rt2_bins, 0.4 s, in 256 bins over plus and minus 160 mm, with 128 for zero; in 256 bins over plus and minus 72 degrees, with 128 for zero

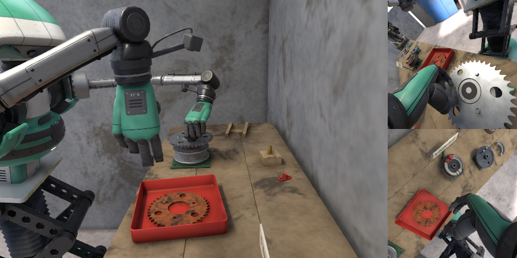R 449 -310 1060, 0 65 -76, -1 -76 -65, 39, tips 16 19 124, 24 74 125, 6 73 125, -10 40 66, -22 39 60. L 556 67 910, 1 0 -100, 62 79 0, 2, tips 19 -34 107, 18 -57 109, 7 -45 63, -10 -42 56, -22 -41 51. Base. Camera 496 -802 1249, 6 95 -32, 99 -9 -7

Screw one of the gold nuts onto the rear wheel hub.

0 128 128 128 128 128 128 151 128 128 128 128 128 128 128 128 128 128 128 128 128 128 128 128 128 130 128 128 130 226 128 133 129 128 122 128 128 128 128 128 128 129 128 128 128 128 128 128
